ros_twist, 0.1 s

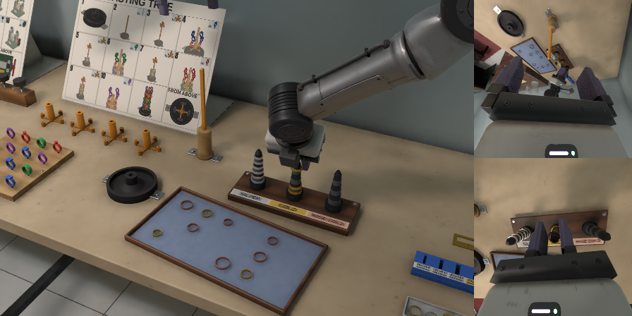R 134 -270 105, 52 -2 -86, -3 -100 0, 23. L 279 13 319, -20 -18 -96, 67 -74 0, 94. Base. Camera -669 -430 670, 77 27 -57, 34 -94 0

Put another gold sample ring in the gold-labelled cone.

right_twist: {linear: {x: 0.003, y: -0.008, z: -0.058}, angular: {x: -0.02, y: 0.17, z: -0.01}}
right_gripper: {position: 0.020}
left_twist: {linear: {x: 0.000, y: 0.000, z: 0.000}, angular: {x: 0.00, y: 0.00, z: 0.00}}
left_gripper: {position: 0.094}
cmd_vel: {linear: {x: 0.000, y: 0.000}, angular: {z: 0.00}}
